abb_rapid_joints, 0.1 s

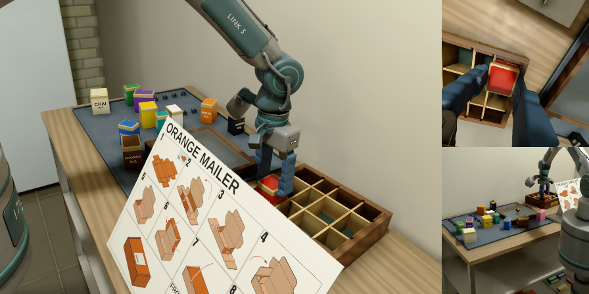R joints 11 55 79 0 45 -26, 672 -125 97, 0 0 -100, -26 96 0, 49. Torso joints 258. Base. Camera 295 -666 565, 38 77 -51, 91 -42 4
MoveAbsJ [10.9,55.2,79.4,-0.4,45.3,-26.0], vmax, fine, tool0;
g_MoveTo 48.7;
Set_torso [257.7];
Set_base [0.0,0.0,0.0];

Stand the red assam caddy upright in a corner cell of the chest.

MoveAbsJ [10.9,56.6,79.5,-0.5,43.7,-25.9], vmax, fine, tool0;
g_MoveTo 39.5;
